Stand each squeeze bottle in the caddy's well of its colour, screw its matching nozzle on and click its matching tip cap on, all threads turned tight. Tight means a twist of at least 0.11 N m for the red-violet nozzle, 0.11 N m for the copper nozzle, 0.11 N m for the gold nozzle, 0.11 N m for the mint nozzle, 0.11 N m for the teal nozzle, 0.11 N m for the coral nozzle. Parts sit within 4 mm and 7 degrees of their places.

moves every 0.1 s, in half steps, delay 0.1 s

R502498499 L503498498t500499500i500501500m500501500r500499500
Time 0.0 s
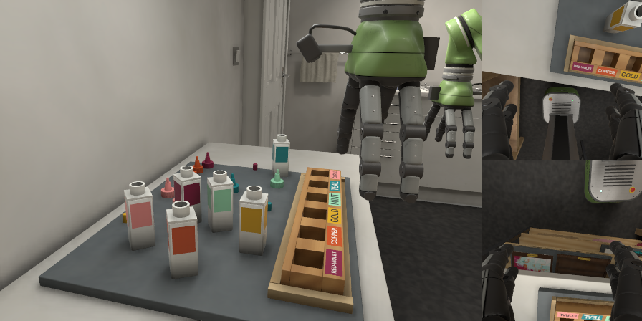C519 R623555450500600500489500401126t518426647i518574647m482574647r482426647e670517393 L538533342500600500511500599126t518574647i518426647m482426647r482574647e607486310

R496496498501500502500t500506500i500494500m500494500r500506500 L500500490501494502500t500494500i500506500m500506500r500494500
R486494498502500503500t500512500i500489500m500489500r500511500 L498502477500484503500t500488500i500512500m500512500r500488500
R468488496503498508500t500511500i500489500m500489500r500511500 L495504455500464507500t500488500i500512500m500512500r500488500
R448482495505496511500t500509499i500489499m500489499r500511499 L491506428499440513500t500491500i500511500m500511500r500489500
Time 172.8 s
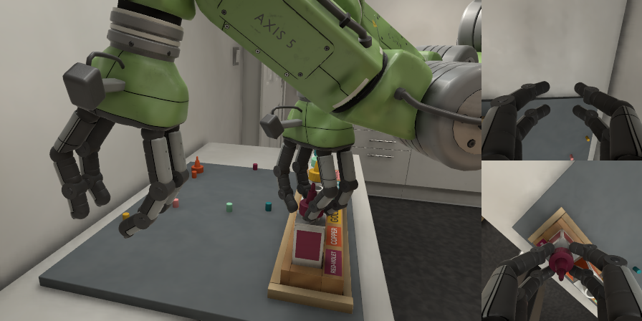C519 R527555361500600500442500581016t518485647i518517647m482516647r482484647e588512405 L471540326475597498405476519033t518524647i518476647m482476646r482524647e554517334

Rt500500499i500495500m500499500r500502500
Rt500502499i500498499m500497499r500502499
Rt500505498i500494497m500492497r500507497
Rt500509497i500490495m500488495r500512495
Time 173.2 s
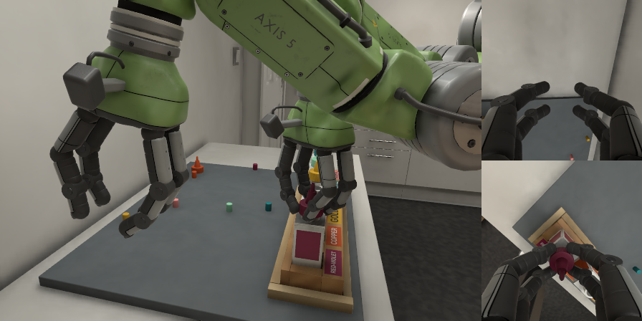C519 R527555361500600500442500581012t518485647i518514647m482515647r482485647e588512405 L471540326475597498405476519033t518524647i518476647m482476646r482524647e554517334

Rt500510496i500487495m500485494r500515494
hold
Rr500513495
hold
R503498500499524501500
R503500500500570500500
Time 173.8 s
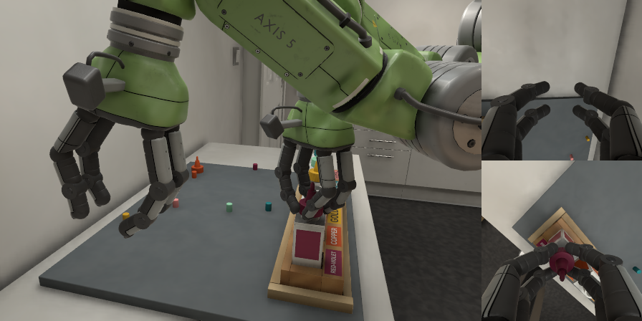C519 R527555361500600500442500581008t519488646i518513646m482513646r482487646e588512405 L471540326475597498405476519033t518524647i518476647m482476646r482524647e554517334

R501500501500604500500
R501498501500616500500
R503500503500618500500e496514498
R503500503500616500500e497504500
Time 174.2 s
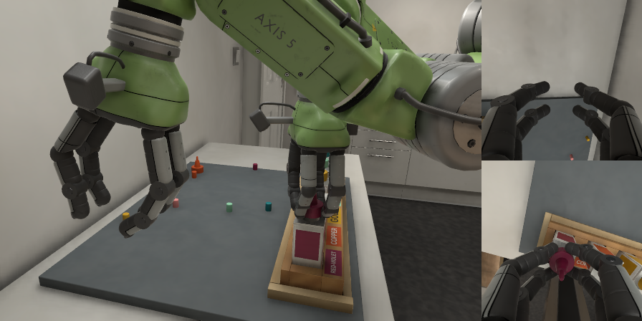C519 R527555361500600500502500600008t519488646i518512646m482513646r482487646e587516404 L471540326475597498405476519033t518524647i518476647m482476646r482524647e554517334

R503500500500616500500e499502499
R503500500500616500500e499502499
R501500501500618500500e499500499
R501500501500618500500e500500500
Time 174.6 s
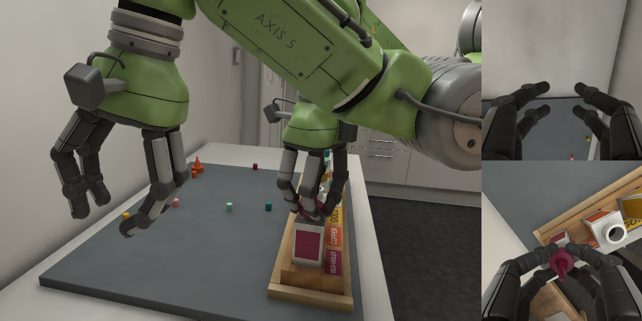C519 R527556361500600500576500565008t519488646i518512646m482513646r482487646e587516404 L471540326475597498405476519033t518524647i518476647m482476646r482524647e554517334

R501500501500618500500e499502499
R504500502500618500500e500502500
R503500503500618500500e500502500
R501500501500618500500e500502500
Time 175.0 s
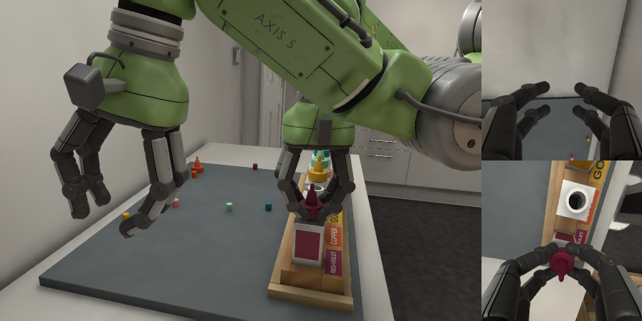C519 R527556361500600500599500486008t519488646i518512646m482513646r482487646e587517404 L471540326475597498405476519033t518524647i518476647m482476646r482524647e554517334

R501500501500618500500e497500500
R501500501500618500500e499500499
R501500501500618500500e499502499
R501500501500618500500e500502500
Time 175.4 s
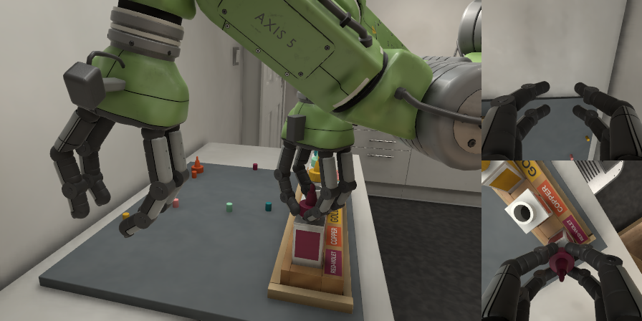C519 R527556361500600500555500416008t519488646i518512646m482513646r482487646e587516404 L471540326475597498405476519033t518524647i518476647m482476646r482524647e554517334

R501500501500618500500e500502500
R501500501500618500500e500502500
R501500501500592500500
R501500501500546500500
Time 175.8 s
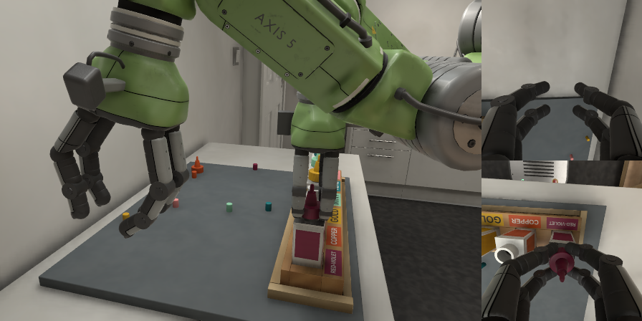C519 R527556361500600500464500407008t519488646i518512646m482513646r482487646e587517404 L471540326475597498405476519033t518524647i518476647m482476646r482524647e554517334

hold
hold
Rt500506498i500491496m500490496r500509496
R504500502499498501500t500502499i500497499m500497499r500503499
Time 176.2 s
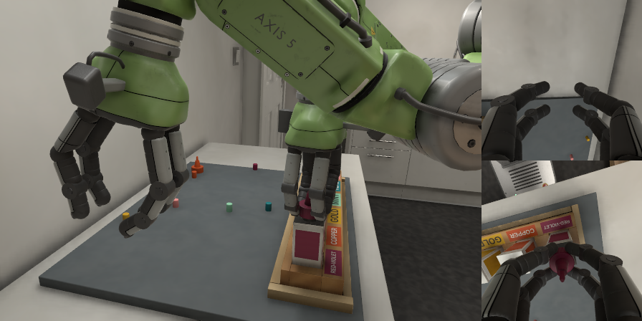C519 R527556361500600500454500411008t519488646i518512646m482513646r482487646e587517404 L471540326475597498405476519033t518524647i518476647m482476646r482524647e554517334

R504500502499496501500t500499500i500501500m500501500r500499500
R501500501500496500500t500499500r500499500
R501500501500496500500t500498500i500502500m500502500r500499500
R501500501500490500500t500498500i500502500m500502500r500498500
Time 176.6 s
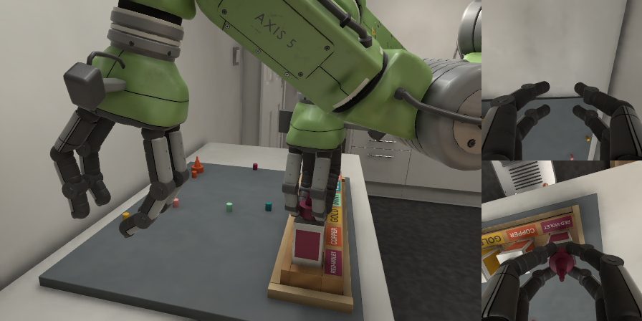C519 R527556361500600500456500410011t519486646i518514646m482514647r482485646e587517404 L471540326475597498405476519033t518524647i518476647m482476646r482524647e554517334

R503496500501456501500t500494500i500506500m500507500r500495500
R503494500501418501500t499493500i500507500m500507500r500493500
R504494502500396500500t499494500m500505500r500495500
R503496503500388500500i500503500r500498500
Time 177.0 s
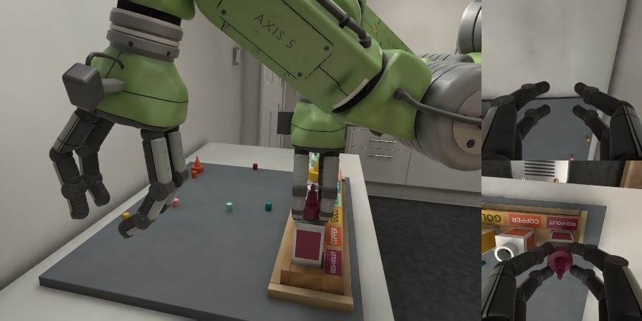C519 R527556361500600500495500400023t519480646i518519646m482520647r482480646e587515404 L471540326475597498405476519033t518524647i518476647m482476646r482524647e554517334

R503498503499386501500t500500501e500492503
R504498502500386500500e497504500 Le497500500
R503498503500386500500
R503498500500384500500
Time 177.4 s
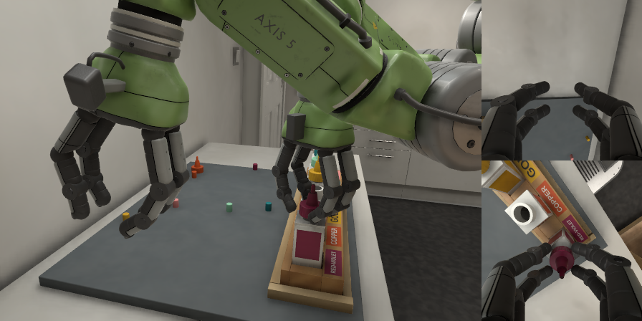C519 R527555361500600500577500436026t518479647i518521646m482521647r482479647e588513405 L471540326475597498405476519033t518524647i518476647m482476646r482524647e554517334

R503500500500386500500
R503498500500386500500
R503498503499386501500
R503498503499386501500
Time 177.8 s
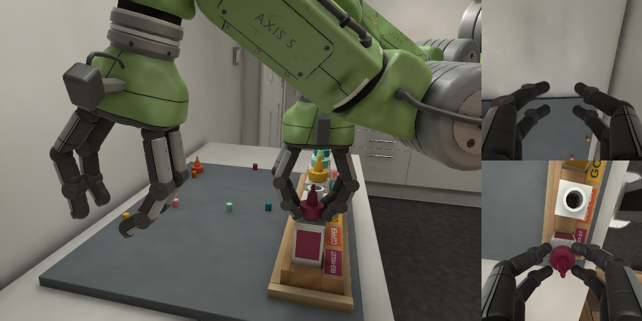C519 R526555361500600500599500513026t518479647i518521646m482521647r482479647e589509405 L471540326475597498405476519033t518524647i518476647m482476646r482524647e554517334

R503500503500386500500
R501498501501384501500
R503498500500384500500
R504498502500386500500
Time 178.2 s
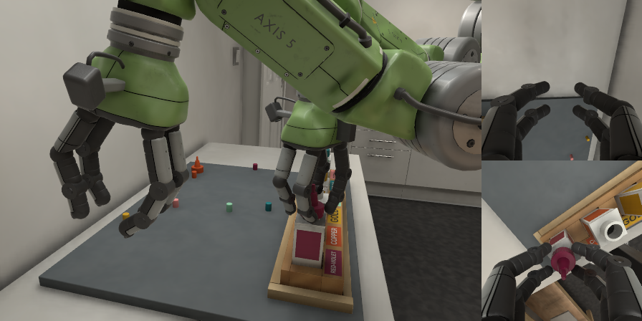C519 R526555361500600500557500582026t518479647i518521646m482521647r482479647e588509405 L471540326475597498405476519033t518524647i518476647m482476646r482524647e554517334

R504498502499386501500
R503500503499386501500
R503498503500384500500
R503498503500386500500
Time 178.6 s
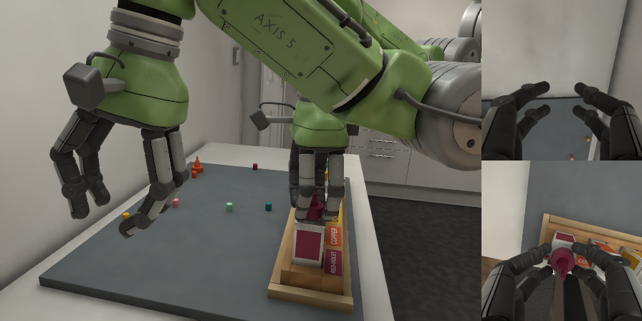C519 R527555361500600500489500599026t518479647i518521646m482521647r482479647e589509405 L471540326475597498405476519033t518524647i518476647m482476646r482524647e554517334

R503498500500386500500
R503500500500392500500
R503498500500430500500
R503498503
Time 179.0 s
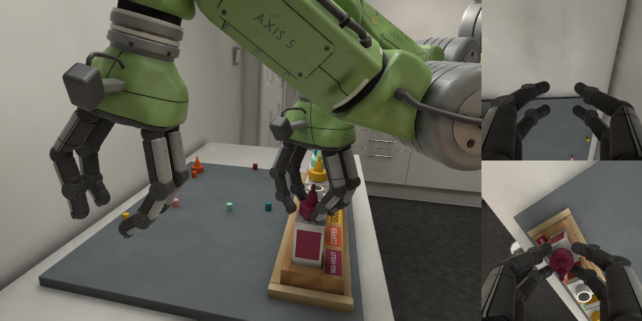C519 R527555361500600500420500560026t518479647i518521646m482521647r482479647e588509405 L471540326475597498405476519033t518524647i518476647m482476646r482524647e554517334

hold
hold
R501500501499500501500t500504499i500498500m500497500r500503500
Rt500506499i500496500m500495500r500505500
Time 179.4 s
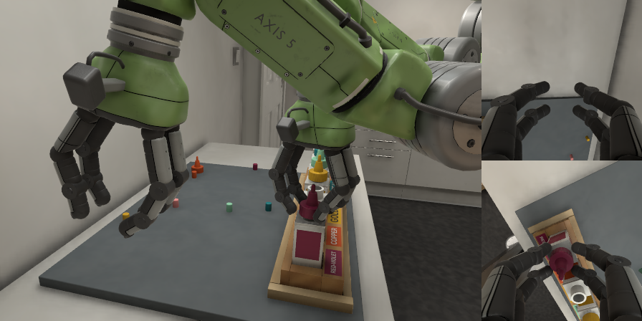C519 R527555361500600500419500559026t518479647i518521646m482521647r482479647e588509405 L471540326475597498405476519033t518524647i518476647m482476646r482524647e554517334

Rt500506500e496510498 Le497498500
R504498502t500505500i500496500m500495500r500505500
Rt500504500i500496500m500495500r500505500
Rt500505500i500496501m500499500r500505500
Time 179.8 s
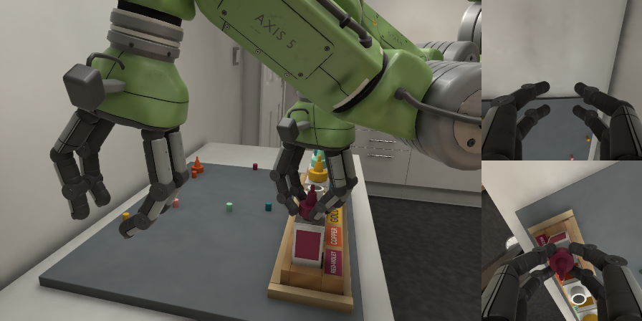C519 R527555361500600500419500559015t518486647i518517646m482517647r482484647e588510405 L471540326476597498405476519033t518524647i518476647m482476646r482524647e554517334

Rt500500499i500496501r500501500
Rt500499499i500495500
Rt500503499i500496498m500493498r500505498
Rt500508498i500493496m500489496r500511496
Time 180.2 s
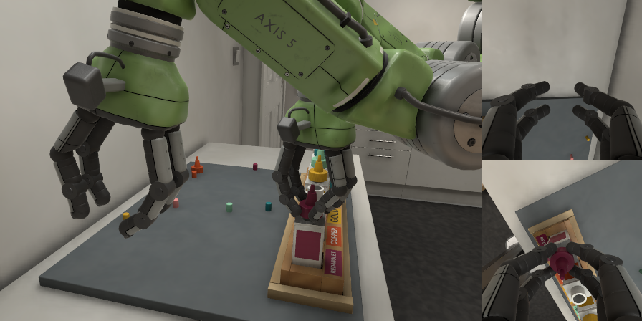C519 R527555361500600500419500559011t518486646i518514647m482517647r482484647e588510405 L471540326475597498405476519033t518524647i518476647m482476646r482524647e554517334

Rt500512496i500489494m500485494r500516493
Rt500510496r500515494
hold
Ri500489496m500486495r500513495
R501498501500508500500
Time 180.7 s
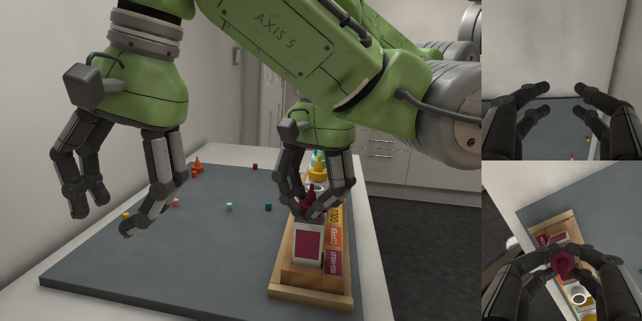C519 R527556361500600500419500559006t519490646i518513646m482514646r482487646e588510405 L471540326475597498405476519033t518524647i518476647m482476646r482524647e554517334

R501500501500546500500
R503500503500588500500
R504500502500610500500
R503500500500616500500
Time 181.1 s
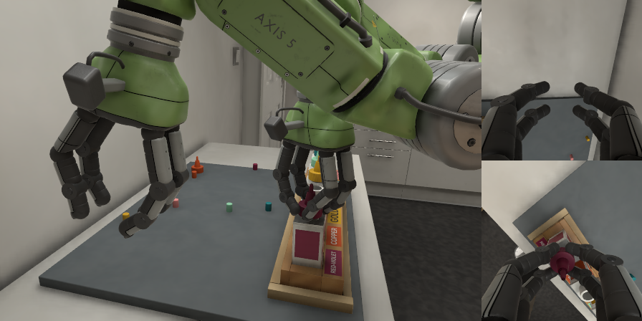C519 R527556361500600500450500587006t519490646i518513646m482514646r482487646e588513405 L471540326475597498405476519033t518524647i518476647m482476646r482524647e554517334

R503498500500616500500
R503498503500614500500
R503500503500616500500e496508498
R501500501500616500500e497500500
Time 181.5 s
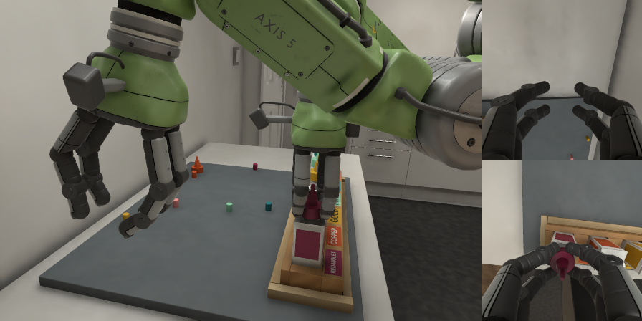C519 R527556361500600500521500598006t519490646i518513646m482514646r482487646e587517404 L471540326475597498405476519033t518524647i518476647m482476646r482524647e554517334

R503498500500614500500e499498499
R503498500500614500500e499500499
R503500500500616500500e499500499
R503500503500616500500e497500500
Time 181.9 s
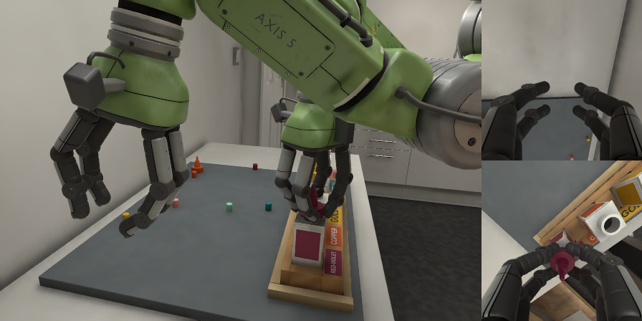C519 R527556361500600500586500550006t519490646i518513646m482514646r482487646e587517404 L471540326475597498405476519033t518524647i518476647m482476646r482524647e554516334

R503500503500616500500e499500501
R501500501500614500500e497502500
R503500500500616500500e497500500
R503500500500616500500
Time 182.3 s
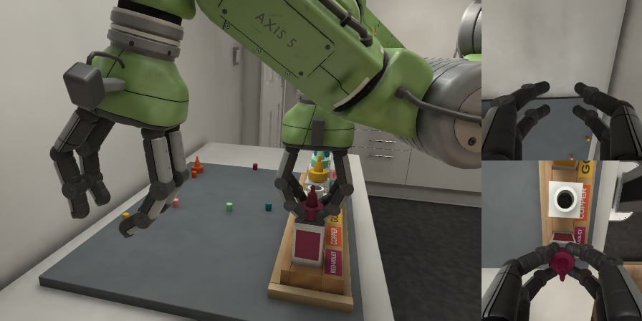C519 R527556361500600500592500460006t519490646i518513646m482514646r482487646e587517404 L471540326475597498405476519033t518524647i518476647m482476646r482524647e554516334

R501500501500616500500e496506498
R501500501500616500500e499498501 Le497502500
R503500503499616501500e500498500
R503500503499616501500e499504499
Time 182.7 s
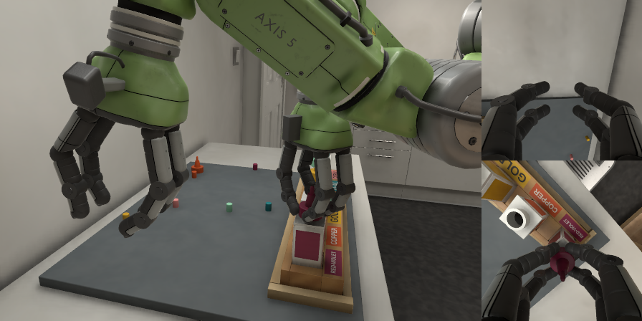C519 R527556361500600500531500405006t519490646i518513646m482514646r482487646e587517404 L471540326475597498405476519033t518524647i518476647m482476646r482524647e554517334

R501500501500616500500e496502498
R501500501500608500500e496502498
R501500501500570500500t499507497i501488495m501486495r501513495
hold
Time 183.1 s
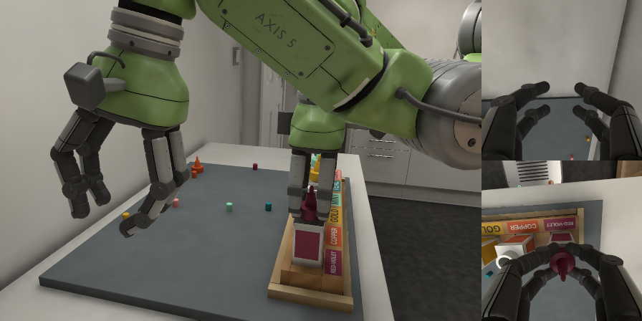C519 R527556361500600500462500408006t519490646i518513646m482514646r482487646e587518404 L471540326475597498405476519033t518524647i518476647m482476646r482524647e554517334

hold
hold
Rt500504499i500494498m500493498r500507498
R501500501499498501500t501500500i500500501m500499500r500501500
R501500501499496501500t500499500i500501500m500501500r500499500
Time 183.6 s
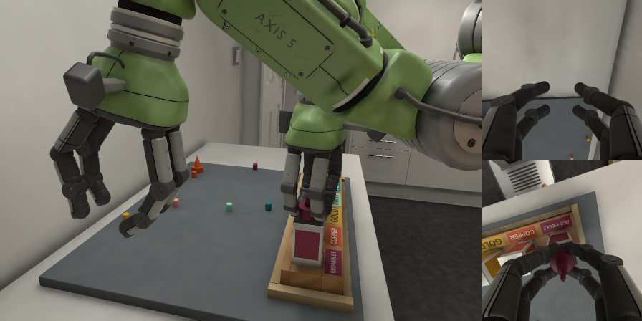C519 R527556361500600500451500413006t519490646i518513646m482514647r482487646e586518404 L471540326475597498405476519033t518524647i518476647m482476646r482524647e554517334

R503500503500496500500t500498500i500502500m500502500r500499500
R503502503500496500500i500502499m500502499r500498499
R501500501500490500500t499497500i500503500m500503500r500498500
R503498500501452501500t499491500i500508500m500507500r500493500
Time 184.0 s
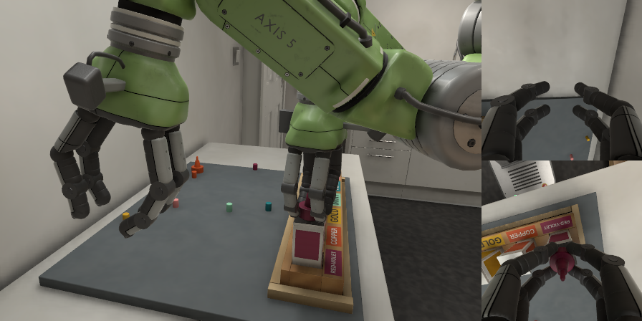C519 R527556362500600500454500411011t519488646i518515646m482516647r482485646e587518404 L471540326475597498405476519033t518524647i518476647m482476646r482524647e554517334

R503494500501410501500t499490500r500492500
R504496502500386500500i500504501m500503500r500495500
R503496503500380500500t500498500r500499500e499486501
R503498503500378500500m500499500
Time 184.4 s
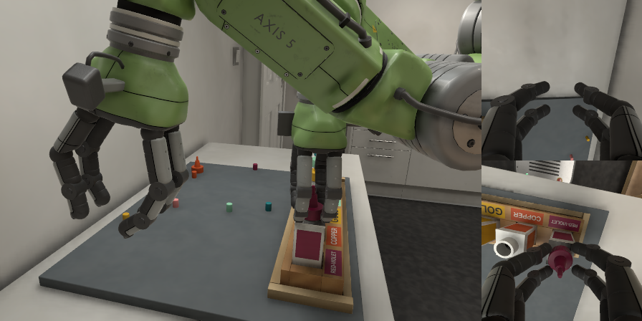C519 R527556361500600500517500402028t518478646i518522646m482522647r482478647e588514405 L471540326475597498405476519033t518524647i518476647m482476646r482524647e554517334

R501498501500376500500e500498500
R501498501499376501500e496506498 Le497500500
R503500500500376500500e497504500
R504498502500376500500e500498500
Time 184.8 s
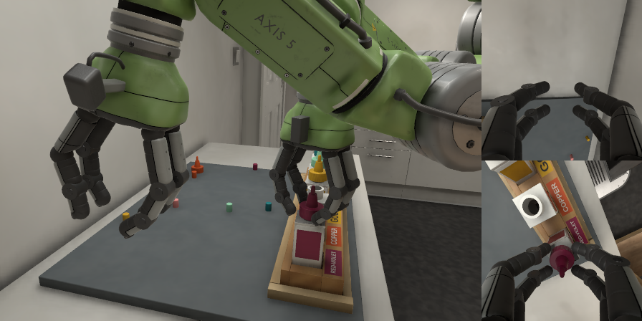C519 R527556361500600500582500442027t518478646i518521647m482521647r482479647e587514405 L471540326475597498405476519033t518524647i518476647m482476646r482524647e554517334

R504498502500384500500e500498500
R503498503499426501500
R501498501500470500500
hold
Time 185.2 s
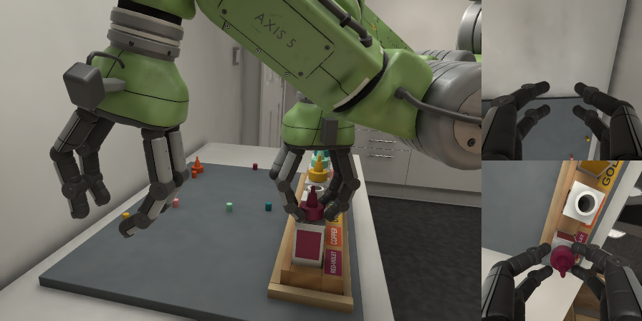C519 R527556361500600500599500514027t518478646i518521647m482521647r482479647e588514405 L471540326475597498405476519033t518524647i518476647m482476646r482524647e554517334

hold
Rt500502500i500497500m500497500r500503500
Rt500504500i500494500m500495500r500505500
Rt500504500m500495500r500505500
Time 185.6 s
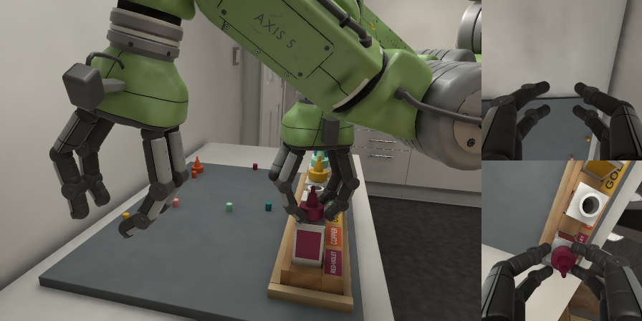C519 R527556361500600500599500516024t518479646i518520647m482520647r482480647e587513405 L471540326475597498405476519033t518524647i518476647m482476646r482524647e554517334

R503500503t500504501i500494500m500495500r500505500
Rt500504501i500494500m500495500r500505500
Rt500505500i500494500m500495500r500505500
Rt500506500i500499500m500494500r500501500
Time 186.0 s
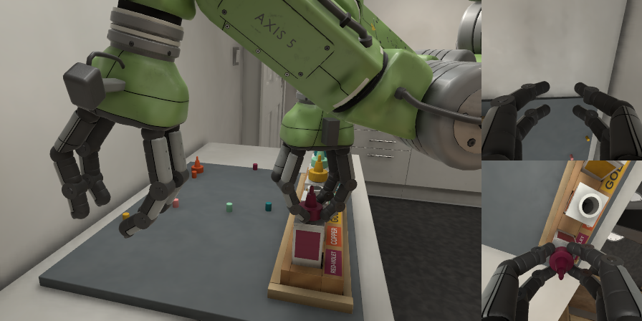C519 R527556361500600500599500516014t518484647i518514647m482515647r482485647e587514405 L471540326475597498405476519033t518524647i518476647m482476646r482524647e554517334

Rt500503499i500495498m500496499r500504499
Rt500506497i500490495m500491496r500509496
Rt500508496i500484493m500486493r500514494
Rt500509496r500514494
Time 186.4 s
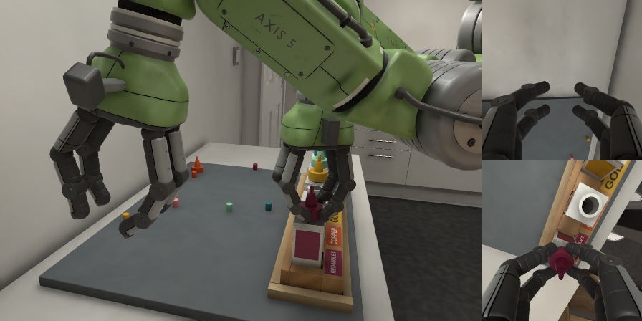C519 R527556361500600500599500516010t519487647i518512646m482512646r482487646e587514405 L471540326475597498405476519033t518524647i518476647m482476646r482524647e554517334

hold
R504498502499502501500i500487495m500489495
R504500502499516501500
R503500500500530500500
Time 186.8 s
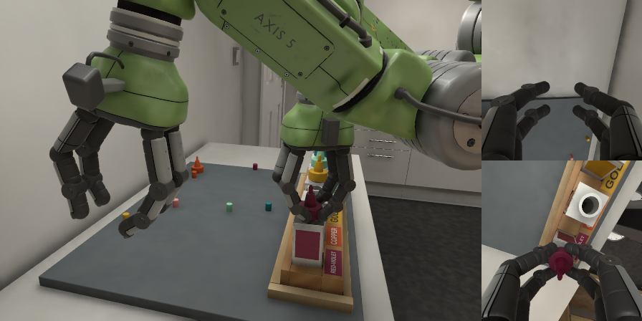C519 R527556361500600500599500515009t519487646i518512646m482511646r482487646e588514405 L471540326475597498405476519033t518524647i518476647m482476646r482524647e554517335

R501500501500538500500
R501500501501542501500
R503500503500542500500
R503500500500542500500
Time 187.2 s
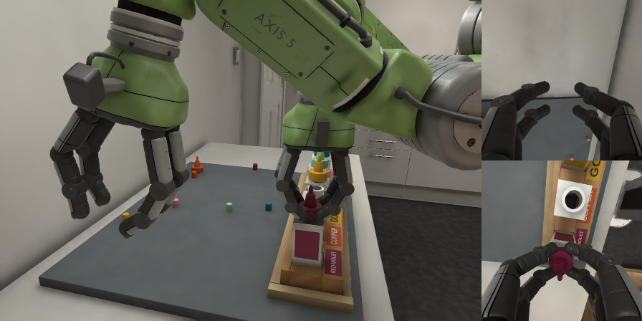C519 R527556361500600500599500487008t519487646i518511646m482512646r482487646e587516404 L471540326475597498405476519033t518524647i518476647m482476646r482524647e554517334

R503500500500542500500
R501500501500542500500
R503500503500542500500e497502500
R503500503500542500500
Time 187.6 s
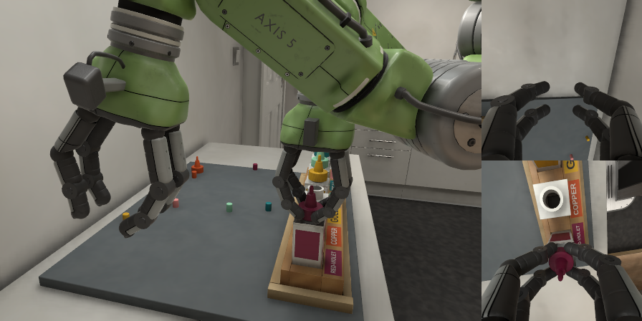C519 R527556361500600500591500458008t519487646i518511646m482512646r482488646e587518404 L471540326475597498405476519033t518524647i518476647m482476646r482524647e554517334

R501500501500542500500e497500500
R501498501500542500500
R501498501499542501500
R501498501499540501500
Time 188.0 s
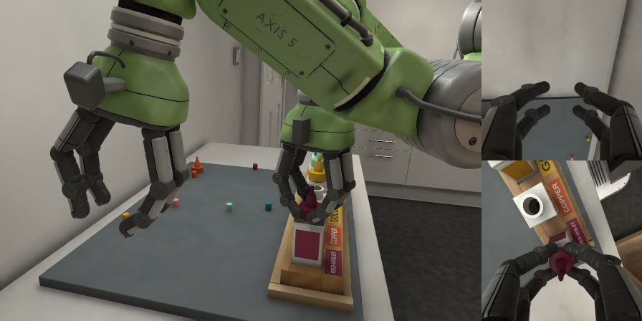C519 R527556361500600500574500433008t519487646i518511646m482513646r482488646e587517404 L471540326475597498405476519033t518524647i518476647m482476646r482524647e554516334

R501498501500532500500i500489496m500487495r500511496
R501498501500522500500t499509496i500488495m500487495r500511495
R503498503500494500500
hold
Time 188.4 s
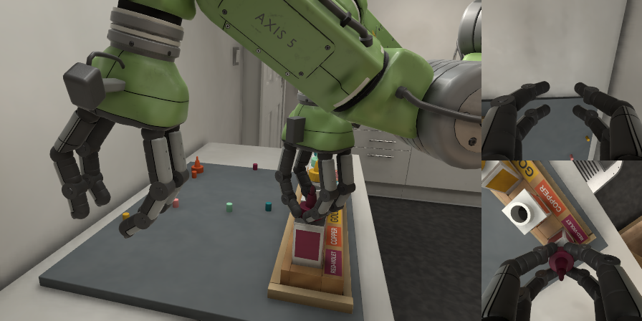C519 R527556361500600500564500423007t519487646i518510646m482511646r482490646e587519404 L471540326475597498405476519033t518524647i518476647m482476646r482524647e554516334

R501498501500496500500
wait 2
R501498501500500500500t500508497i500489495m500490496r500510496
Rt500501499i500497498m500497498r500502498
R501498501500498500500t499493500i500508500m500508500r500492500e501492501 Le497502500
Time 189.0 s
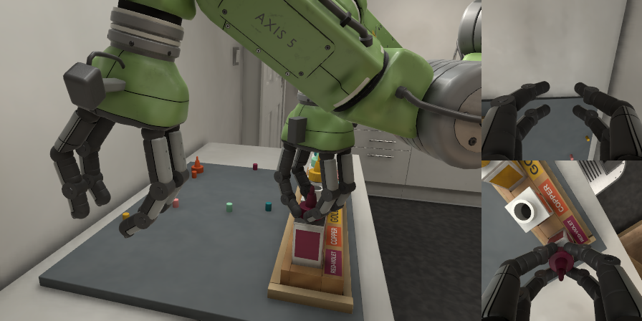C519 R527556361500600500566500425007t519488646i518511646m482511646r482489646e586519404 L471540326475597498405476519033t518524647i518476647m482476646r482524647e554516334

Rt499488501i500513501m500513501r500487501e500492500
Rt499488501i500514501m500514501r500486502
R504500502t500493500i500513501m500512501r500490501
Rt500498500i500511501r500496501
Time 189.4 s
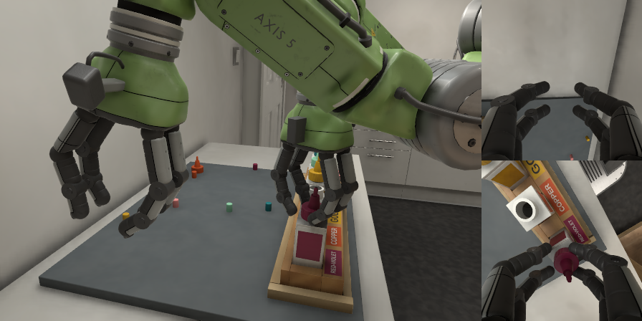C519 R526556361500600500567500426029t518476647i518521646m482523646r482477647e587518404 L471540326475597498405476519033t518524647i518476647m482476646r482524647e554517335

Rr500499500
Ri500503500m500501500
Ri500497500m500497500r500501500
Ri500496500
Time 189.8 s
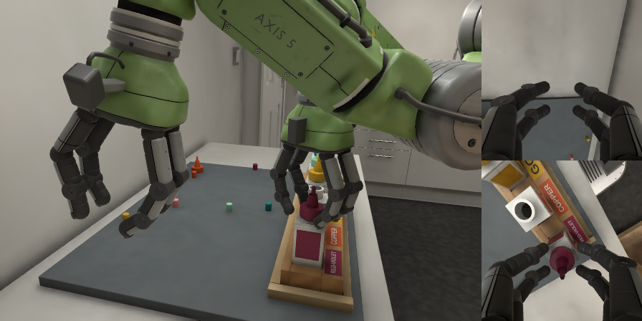C519 R527556361500600500567500426037t518475647i518529647m482528647r482475647e587518404 L471540326475597498405476519033t518524647i518476647m482476646r482524647e554517334

Ri500496500m500497500
R503490503t500494500i500505500m500505500r500493500
R503478503t500488500i500511500m500511500r500488500
R501462501i500511500m500511500r500488500
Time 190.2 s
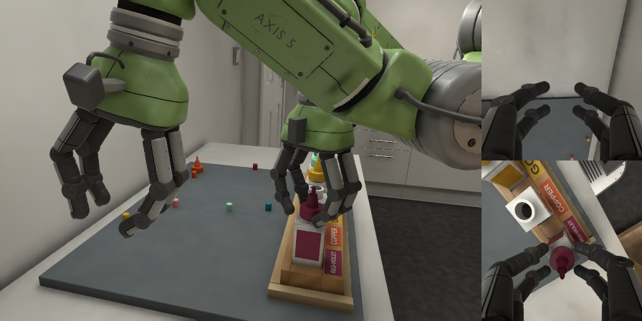C519 R527556361500600500567500426035t518474647i518526647m482526647r482475647e587517404 L471540326475597498405476519033t518524647i518476647m482476646r482524647e554517334

R499448501
R487442515501506501500
R466444537503512503500
R450456563505522506500m500501500
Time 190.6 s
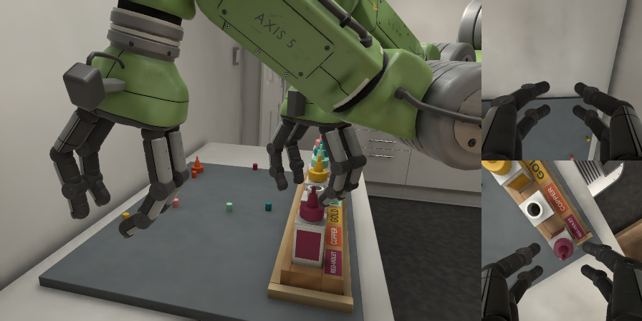C519 R525546362500600500566501425056t518464647i518536647m482536647r482464647e586510404 L471540326475597498405476519033t518524647i518476647m482476646r482524647e554517334

R443468589507530507500
R443480606507538510500
R445492614508544512500
R451502617509548513500
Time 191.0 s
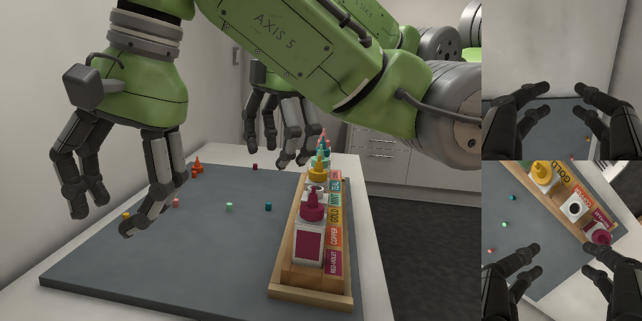C519 R513540379495600505549507413057t518463647i518536647m482537647r482463647e581505409 L471540326475597498405476519033t518524647i518476647m482476646r482524647e554517335

R453508617509548516500
R453512617508548517500e484530539
R455518619508548517500e486526541
R456520617508546517500
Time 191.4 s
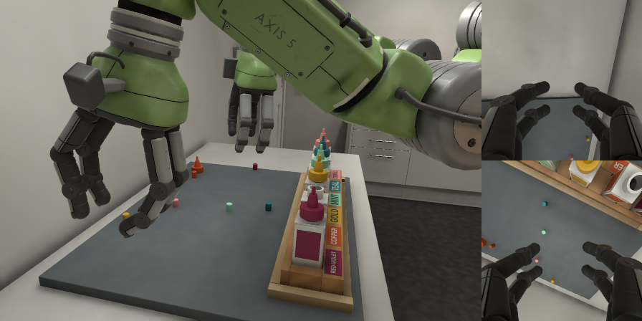C519 R501541407488598514510516402057t518463647i518536647m482537647r482463647e577511420 L471540326475597498405476519033t518524647i518476647m482476646r482524647e554517334

R459524617506546519500
R461526616505546520500
R461530616503546521500
R459530615503546524500
